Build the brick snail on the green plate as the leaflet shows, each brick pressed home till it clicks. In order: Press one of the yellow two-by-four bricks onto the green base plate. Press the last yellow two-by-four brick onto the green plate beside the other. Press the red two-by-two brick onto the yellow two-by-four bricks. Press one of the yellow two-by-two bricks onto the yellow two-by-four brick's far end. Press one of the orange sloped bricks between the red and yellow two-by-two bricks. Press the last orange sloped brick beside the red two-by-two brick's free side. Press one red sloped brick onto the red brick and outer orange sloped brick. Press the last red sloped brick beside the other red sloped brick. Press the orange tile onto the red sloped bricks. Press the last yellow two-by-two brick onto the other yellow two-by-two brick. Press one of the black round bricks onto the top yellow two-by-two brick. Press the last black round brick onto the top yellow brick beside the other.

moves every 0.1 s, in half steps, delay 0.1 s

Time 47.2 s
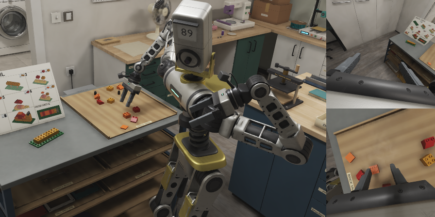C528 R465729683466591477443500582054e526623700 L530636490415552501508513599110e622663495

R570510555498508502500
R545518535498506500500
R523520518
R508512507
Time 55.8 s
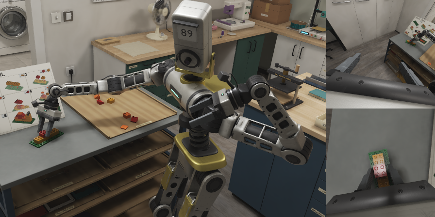C528 R373740611477591465416500555044e454690655 L530636490415552500508513599110e622664495

R500494500
R502482504
R503470512500502500500
R513460539500512500500
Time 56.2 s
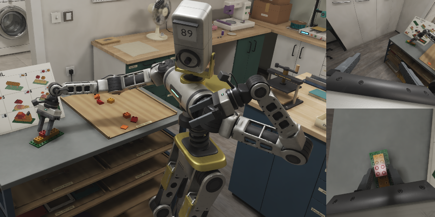C528 R374737611477591465416500555044e454690656 L530636490415552501508513599110e622663495

R527462568500522500500
R537476589498528500500
R541490597498528500503
R541498601498530500500
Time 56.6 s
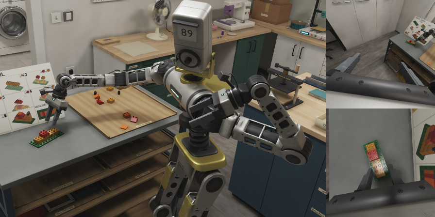C528 R380731626471590469427500568044e460689670 L530636490415552501508513599110e622663495

R540498603498530500500
R542500605500530500500
R542500603500528500500
R542500603500528500500
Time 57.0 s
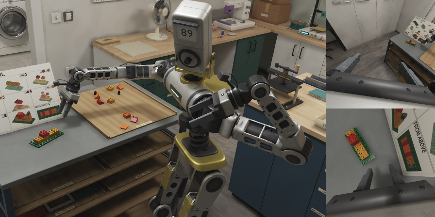C528 R389730649464590476444500583047e473685689 L530636490415552501508513599110e622663495

R542500603500530500500
R542500603500530502500
R543498601498528502503
R543498601500528500500
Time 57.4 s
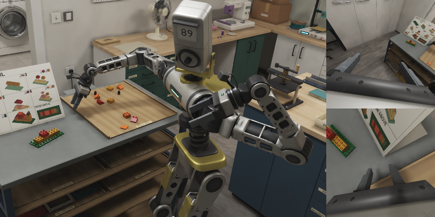C528 R398730671458589484463500593048e486667702 L530636490415552501508513599110e622664495

R540498603500530500500
R542498605500530500500
R542496607500530502500
R542498607500530502500
